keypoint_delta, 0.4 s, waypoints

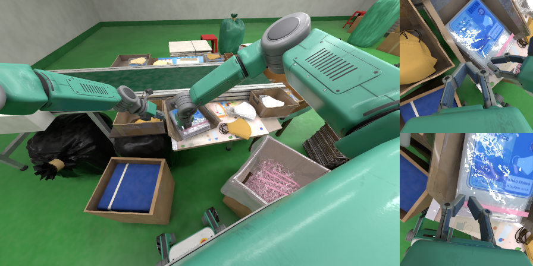R -87 523 472, -16 94 30, 88 0 47, 9. L -187 468 495, 42 80 42, 91 -37 -20, 0. Base. Head -25 50. Camera 1234, 0 77 64, 100 0 0

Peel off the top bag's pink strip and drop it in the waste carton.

R500501500506501504494501497 L500500500 B500500500
